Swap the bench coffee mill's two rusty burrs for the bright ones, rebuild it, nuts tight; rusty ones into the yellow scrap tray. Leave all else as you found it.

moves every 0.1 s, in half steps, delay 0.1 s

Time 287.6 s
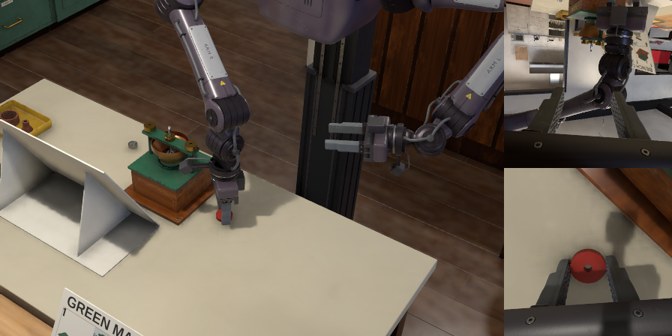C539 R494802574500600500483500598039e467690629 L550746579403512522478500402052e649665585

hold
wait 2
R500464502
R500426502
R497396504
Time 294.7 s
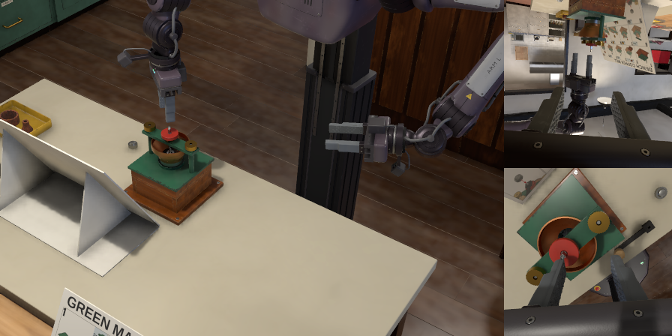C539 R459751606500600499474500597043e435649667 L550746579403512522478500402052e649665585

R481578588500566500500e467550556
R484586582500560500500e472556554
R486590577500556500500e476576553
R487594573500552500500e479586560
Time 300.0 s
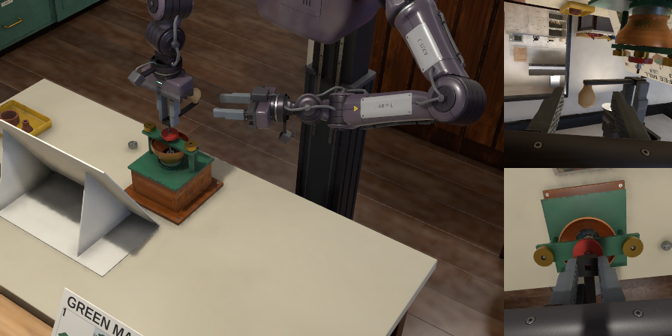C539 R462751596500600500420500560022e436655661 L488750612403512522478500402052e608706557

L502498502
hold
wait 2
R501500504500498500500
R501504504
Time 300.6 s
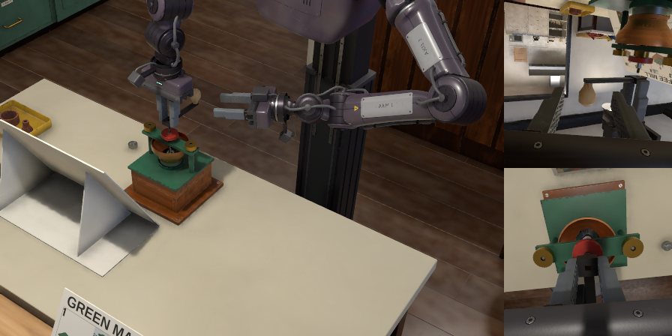C539 R462751596500600500420500560022e436655661 L489750612403512522478500402052e609705557

R502506502
R502508502
R500510502
R500510502
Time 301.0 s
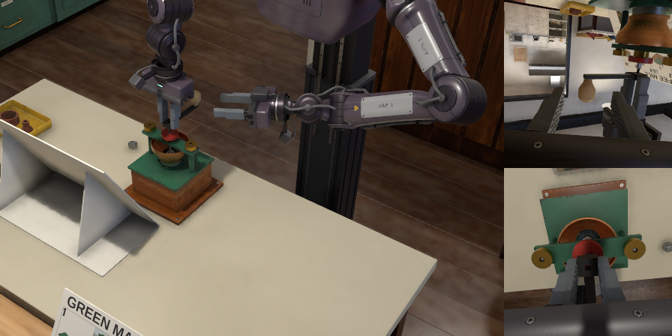C539 R462753596500600500419500559022e436656660 L489750612403512522478500402052e609705557

R502508502
R501506504
R499506504
R500506502
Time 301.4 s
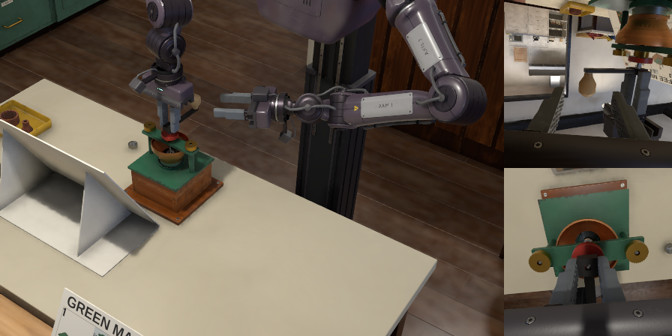C539 R462755596500600500419500559022e436657660 L489750612403512522478500402052e609705557

R502508502
R502508502
R502506502
hold
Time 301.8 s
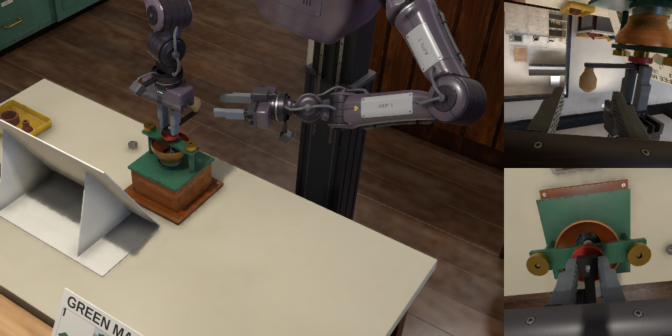C539 R462757596500600500419500559022e435659659 L489750612403512522478500402052e609705557

R499500504
hold
hold
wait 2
L473502508e467510493
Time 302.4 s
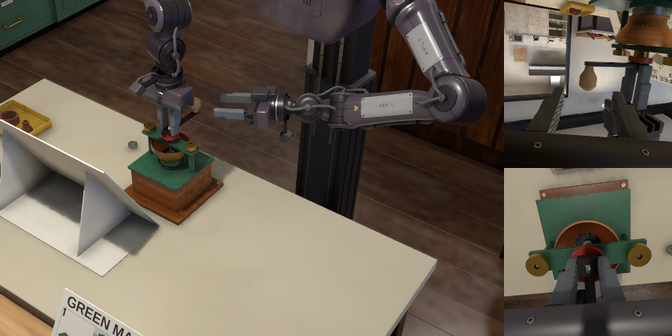C539 R462758596500600499419500559022e435659659 L489750612403512522478500402052e609705557

L447506514
L437506517
L441508517
L457504514
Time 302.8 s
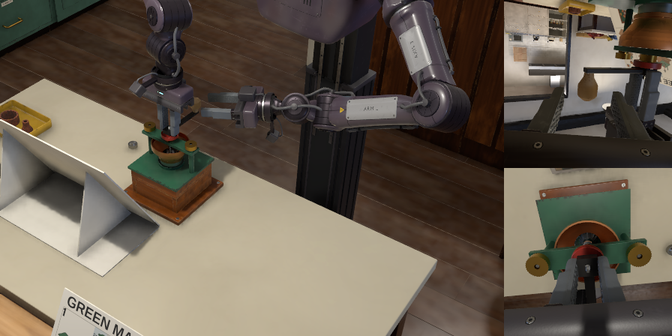C539 R462758596500600500419500559022e435659659 L479751614403512522478500402052e599710556

L478502509
L491500505
hold
hold
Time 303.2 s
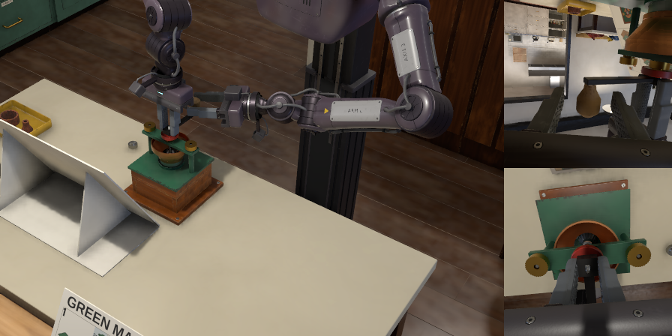C539 R462758596500600499419500559022e435659659 L473752616403512522478500402052e593713557

L502500500500500500465
hold
hold
hold
hold
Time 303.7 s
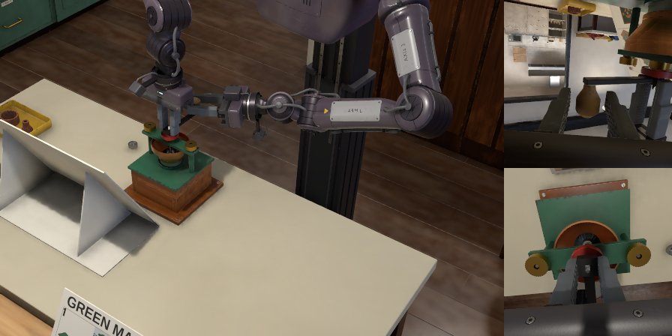C539 R462758596500600500419500559022e435659659 L473752616403512522478500402031e593713557

hold
R502500502500500500520
L502498502500500500491
hold
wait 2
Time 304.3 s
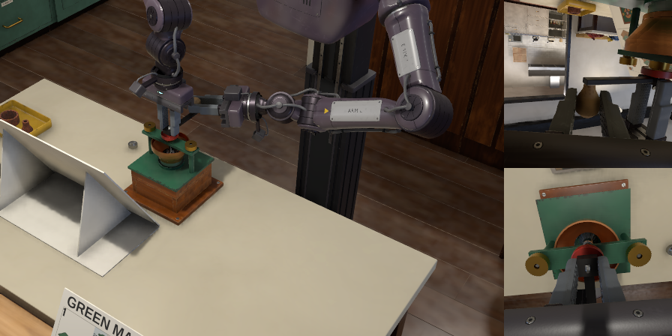C539 R462758596500600500419500559026e435659659 L473752616403512522478500402024e594713557

hold
hold
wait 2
R499470506500498500500
R494448513500494500500
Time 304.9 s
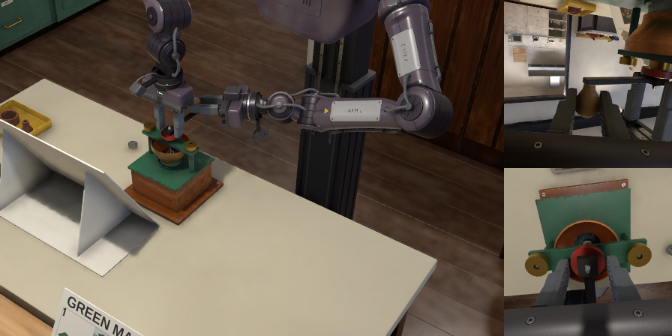C539 R462758596500600500419500559042e435659659 L473752616403512522478500402024e594713557

R476464539500480500500
R457500568500466500500e477486561
R445532583500458500500
R442554586500454500500
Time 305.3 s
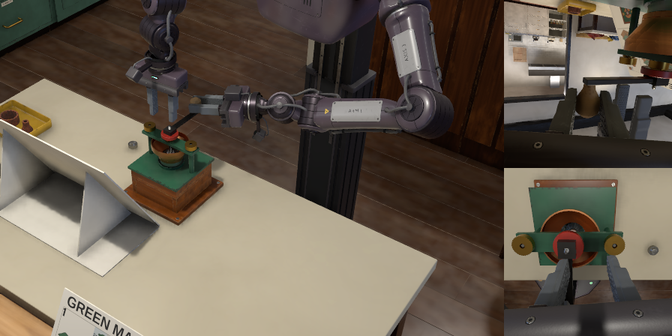C539 R457752604500600500412500547042e432654669 L473752616403512522478500403024e594713557

R445570583500456500500
R450576577500458500500e479542561
R452580574500460500500e481556562
R455584570500462500500e484574564
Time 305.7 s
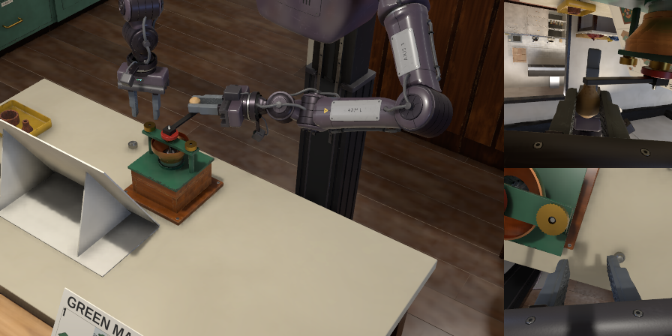C539 R444766622500600500401500515042e427660684 L473752616403512522478500402024e594713557

R458590566500464500500e492574551
R463594557500470502500e498566540 Le500504498
R476582539500478502500e501554520
R489564523500488500500e502536500
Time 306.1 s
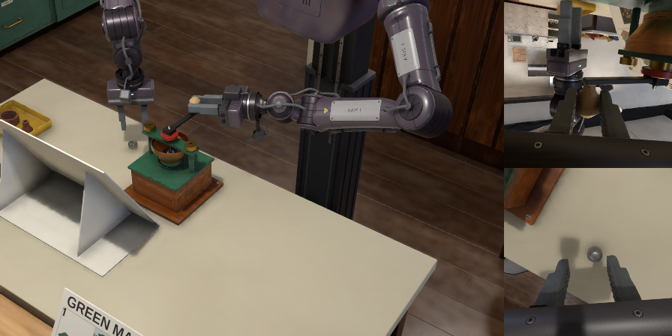C539 R435786636500600500401500489042e424675696 L473752616403512522478500402024e594713557

R497534510e501518492
R500510502500498502500e500502490
Re499496492
hold
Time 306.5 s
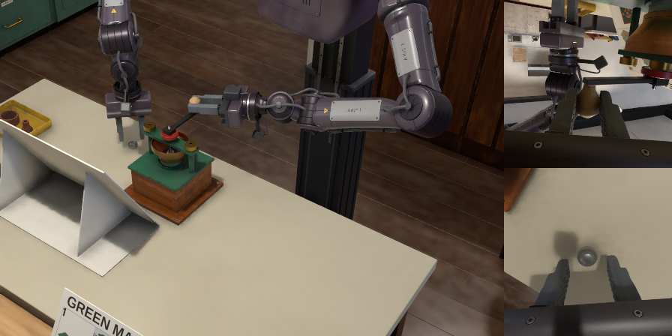C539 R432796639500600500401500483042e425680697 L473752616403512522478500402024e594713557

R502500500
R502516500
R504530501
R504528501
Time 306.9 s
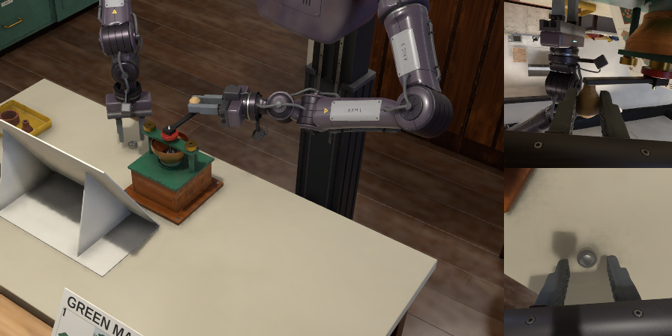C539 R433797639500600500402500483042e425680696 L473752616403512522478500402024e594713557

R502518498
R502508500
hold
hold
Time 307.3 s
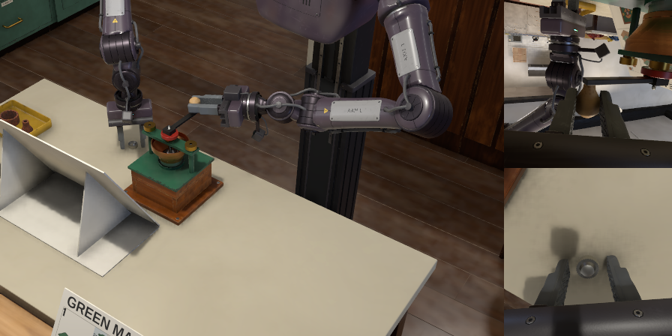C539 R433802639500600500402500483042e425682694 L473752616403512522478500402024e594713557

R502498500500500500472
hold
hold
hold
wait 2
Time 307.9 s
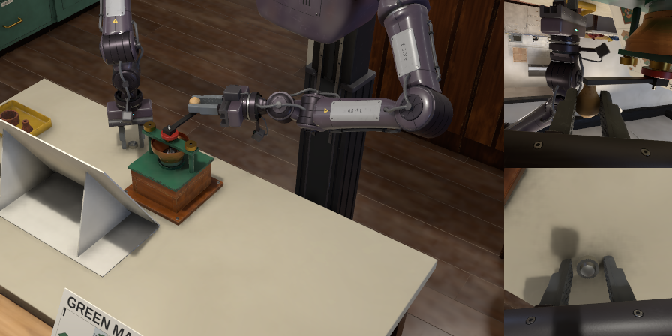C539 R433802639500600500402500483028e425682694 L473752616403512522478500402024e594713557

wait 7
R504498501
hold
hold
hold
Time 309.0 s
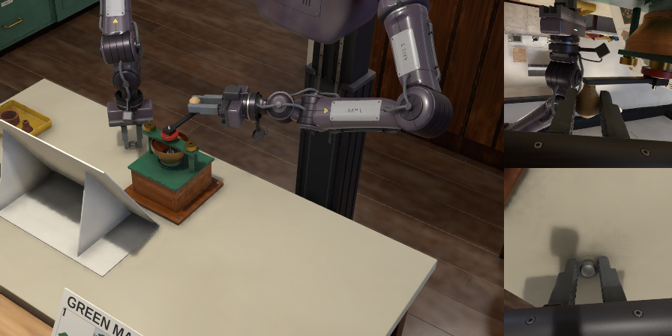C539 R433802639500600500402500483023e425683694 L473752616403512522478500402024e594713557

R502462498500498500500
R507424493500492500500
R515400478500476500500
R527392466500458500500
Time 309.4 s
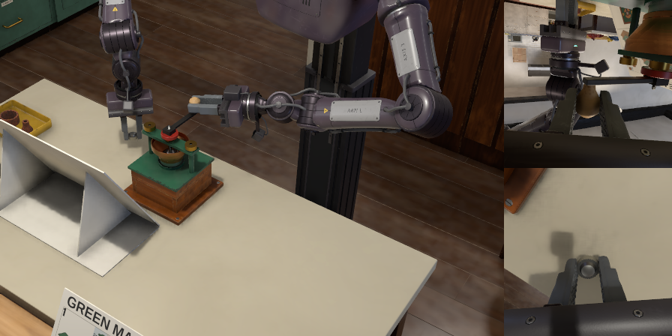C539 R434791637500600500403500478023e425679696 L473752616403512522478500402024e594713557

R535390453500442500500
R541396445502434500500
R544402436502426500500e507446440
R549406431500420500500e515442429
